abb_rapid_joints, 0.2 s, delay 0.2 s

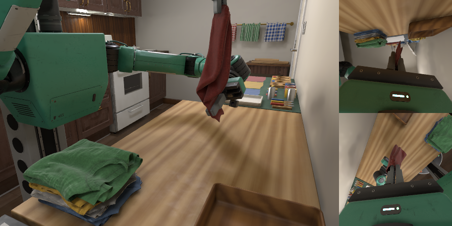R joints 125 7 -92 60 -64 105 -79, 624 7 411, 8 3 -100, -71 -70 -8, 3. L joints 80 39 -78 92 135 -54 103, 614 21 156, -11 -90 -43, 94 -23 25, 4. Torso joints 502. Base. Camera 773 -576 352, -41 85 -32, 90 43 -1
T_ROB_R: MoveAbsJ [125.0,7.4,-91.8,59.7,-63.6,105.0,-78.6], vmax, fine, tool0;
T_ROB_R: g_MoveTo 3.5;
T_ROB_L: MoveAbsJ [80.4,38.8,-78.2,92.1,135.0,-53.6,103.2], vmax, fine, tool0;
T_ROB_L: g_MoveTo 3.7;
Set_torso [502.1];
Set_base [0.0,0.0,0.0];

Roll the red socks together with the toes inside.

T_ROB_R: MoveAbsJ [124.3,7.8,-91.4,59.7,-62.8,105.0,-78.4], vmax, fine, tool0;
T_ROB_R: g_MoveTo 0.9;
T_ROB_L: MoveAbsJ [78.6,41.5,-77.3,97.5,129.1,-44.1,99.9], vmax, fine, tool0;
T_ROB_L: g_MoveTo 0.0;
Set_base [0.0,0.1,0.0];
